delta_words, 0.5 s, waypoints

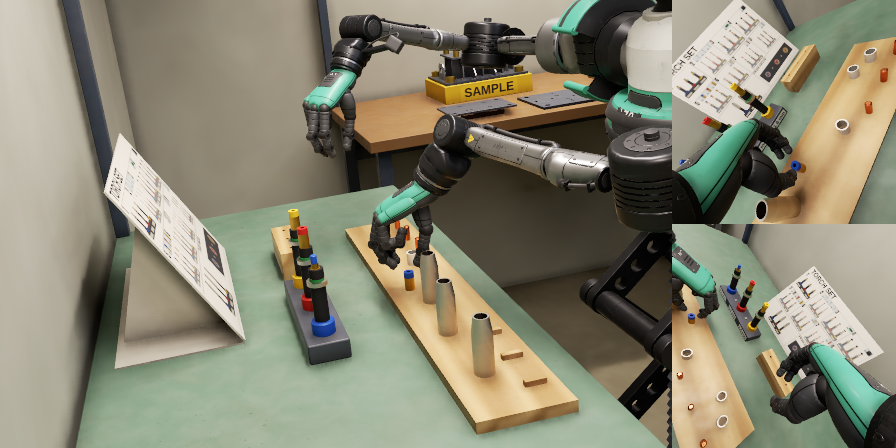R -39 337 1415, 0 100 0, -73 0 -68, 29, tips 15 25 124, 23 69 126, 6 69 125, -10 40 66, -21 39 59. L 51 467 1162, 0 100 0, 95 0 -32, 23, tips 15 -28 124, 24 -66 125, 6 -66 125, -10 -41 66, -21 -39 60. Base. Camera 519, -4 32 95, 99 12 0

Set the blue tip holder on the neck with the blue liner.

R right 0 open 1t500500500i500500500m500500500r500500500l500500500 L right 3 down 26 away 1 tipaway 0 close 11t500495500i499505499m500506500r500500501l501500501 B500500500
